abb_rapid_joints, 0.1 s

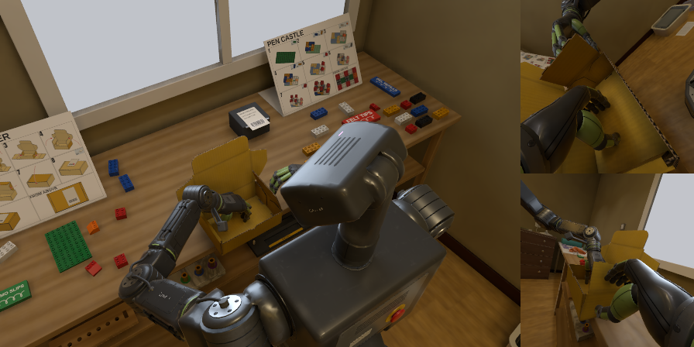R joints 10 24 4 88 101 -78 -56, 440 -176 89, 0 73 -68, 52 58 63, 54, tips 15 13 124, 21 81 125, 4 83 125, -12 84 122, -27 86 109. L joints 55 20 -71 78 79 -57 -45, 480 -23 17, 7 -1 -100, 0 100 -1, 54, tips 15 -11 124, 21 -80 125, 4 -81 125, -13 -81 122, -27 -84 109. Torso joints 406. Base. Camera -212 334 1082, 57 -37 -73, -55 -84 0
T_ROB_R: MoveAbsJ [9.6,24.2,4.4,87.7,101.2,-78.5,-55.9], vmax, fine, tool0;
T_ROB_R: g_MoveTo 53.7;
T_ROB_R: Set_thumb [14.8,13.4,124.2];
T_ROB_R: Set_index [20.6,81.1,124.9];
T_ROB_R: Set_middle [4.0,83.0,125.2];
T_ROB_R: Set_ring [-12.3,84.5,121.7];
T_ROB_R: Set_little [-27.1,86.4,109.3];
T_ROB_L: MoveAbsJ [54.7,19.8,-71.0,78.0,79.3,-56.7,-45.4], vmax, fine, tool0;
T_ROB_L: g_MoveTo 53.9;
T_ROB_L: Set_thumb [15.5,-11.4,123.9];
T_ROB_L: Set_index [21.0,-79.6,125.1];
T_ROB_L: Set_middle [4.3,-81.0,125.0];
T_ROB_L: Set_ring [-12.7,-81.4,121.8];
T_ROB_L: Set_little [-27.1,-84.2,109.2];
Set_torso [405.8];
Set_base [0.0,0.0,0.0];

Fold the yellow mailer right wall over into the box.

T_ROB_R: MoveAbsJ [12.7,23.6,2.7,85.1,101.5,-81.5,-64.1], vmax, fine, tool0;
T_ROB_R: g_MoveTo 57.0;
T_ROB_R: Set_thumb [14.8,11.4,124.2];
T_ROB_R: Set_index [20.9,83.3,124.8];
T_ROB_R: Set_middle [4.0,82.0,125.2];
T_ROB_R: Set_ring [-12.3,82.5,121.7];
T_ROB_R: Set_little [-27.2,85.5,109.3];
T_ROB_L: MoveAbsJ [53.8,19.7,-71.0,77.3,79.6,-56.0,-46.5], vmax, fine, tool0;
T_ROB_L: g_MoveTo 52.2;
T_ROB_L: Set_thumb [15.4,-13.6,124.2];
T_ROB_L: Set_index [21.1,-80.2,124.9];
T_ROB_L: Set_middle [4.4,-80.3,125.0];
T_ROB_L: Set_ring [-12.6,-81.6,121.8];
Set_base [0.2,0.0,0.0];
